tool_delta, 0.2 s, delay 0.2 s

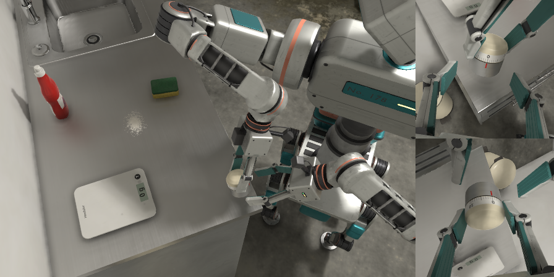R 79 926 456, -21 91 -35, 20 -31 -93, 60. L 130 937 435, -78 61 16, 31 16 93, 90. Camera 1049, -1 85 53, 100 1 0

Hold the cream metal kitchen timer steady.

R500500500500500500490 L501501535499500499500
